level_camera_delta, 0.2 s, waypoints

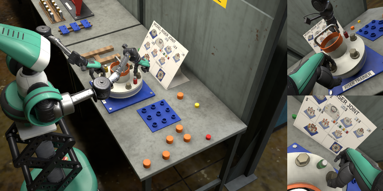R -22 1269 1513, -10 99 -1, 86 9 50, 43, tips 11 1 124, 15 75 125, 6 43 74, -10 40 66, -21 39 60. L -287 1263 1459, 13 99 -1, -87 11 -48, 27, tips 15 -19 124, 16 -78 125, 6 -43 74, -10 -40 66, -21 -39 60. Base. Camera 2220, 0 70 72, 100 1 0

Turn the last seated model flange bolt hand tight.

R480498506500501499476t512525500i500499500m499500500r500500500l500500500 L520501500500500500496i501509500m500500500r500500500l500500500 B500501501
